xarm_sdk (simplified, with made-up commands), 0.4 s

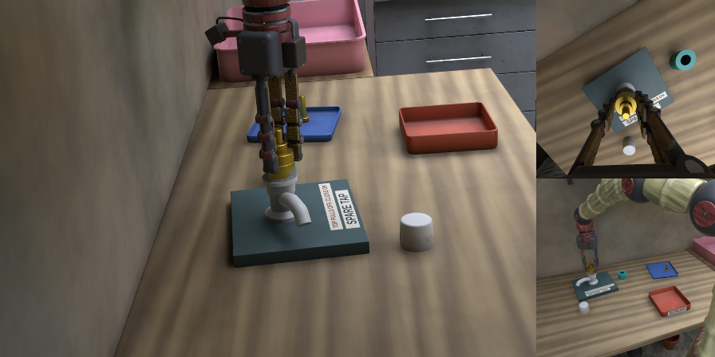R 690 462 117, 1 1 -100, -17 -99 -1, 38. Camera 341 1534 559, 30 -87 -39, -95 -29 -9
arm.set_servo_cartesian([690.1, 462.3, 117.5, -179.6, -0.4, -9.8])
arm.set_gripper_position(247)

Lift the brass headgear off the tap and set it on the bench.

arm.set_servo_cartesian([689.7, 462.6, 118.9, -179.8, -0.6, 21.8])
arm.set_gripper_position(5)
